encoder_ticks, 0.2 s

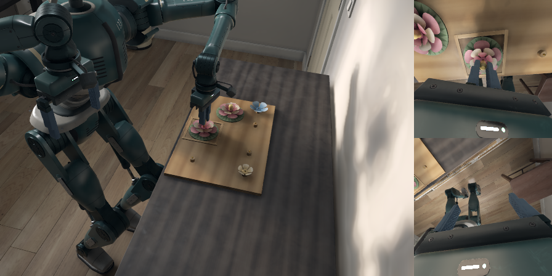R joints -2 120 36 120 -47 99 -136, 293 -296 332, 0 0 -100, 0 -100 0, 110. L joints 101 42 -110 120 -90 75 -105, 378 143 67, 1 0 -100, -4 -100 0, 15. Torso joints 339. Base. Camera 814 -706 832, -33 67 -67, 87 49 5
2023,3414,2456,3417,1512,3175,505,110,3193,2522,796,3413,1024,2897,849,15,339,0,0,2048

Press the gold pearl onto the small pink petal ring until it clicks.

2023,3414,2456,3417,1512,3175,505,110,3189,2521,794,3413,1019,2894,849,0,339,0,0,2048
